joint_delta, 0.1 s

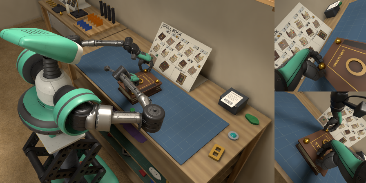R joints 84 39 -86 123 46 -77 69, 441 -14 87, 0 1 -100, 95 30 0, 13, tips 15 33 124, 24 60 126, 6 61 126, -10 40 66, -21 39 59. L joints 82 30 -77 80 65 -59 20, 624 55 90, 0 0 -100, -86 51 0, 27, tips 16 -26 124, 24 -68 126, 7 -67 125, -10 -40 60, -22 -40 55. Torso joints 258. Base. Camera -193 -859 1081, 46 56 -70, 77 -63 0

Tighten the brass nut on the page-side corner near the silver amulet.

R496499495494501501498502t500500500i501502501m500502501r500501500l500500499 L499463492526329384828499t499500500i500500500m500500500r500499504l500500502 B500500500
